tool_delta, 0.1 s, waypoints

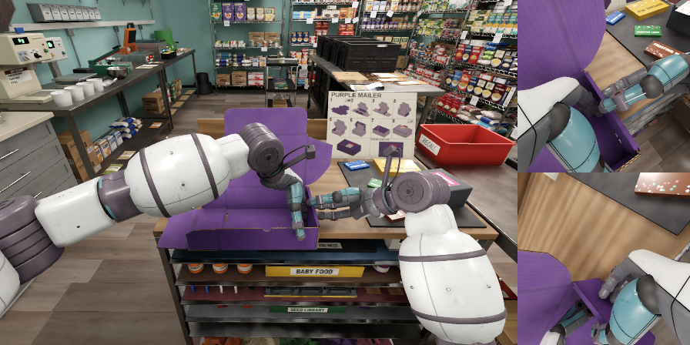R 157 436 543, -94 26 23, 35 78 51, 46, tips 21 26 153, 30 91 155, 6 95 155. L 111 457 500, 29 88 -38, -22 -32 -92, 113, tips 23 10 152, 26 -117 156, 6 -130 154. Base. Head 0 31. Camera 514, 0 52 85, 100 0 0

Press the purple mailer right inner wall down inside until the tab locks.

R500496507503501500485t501498500i500499500m501483498 L505500505498501503501t502499500i512496500m500500500 B500500500 E502501
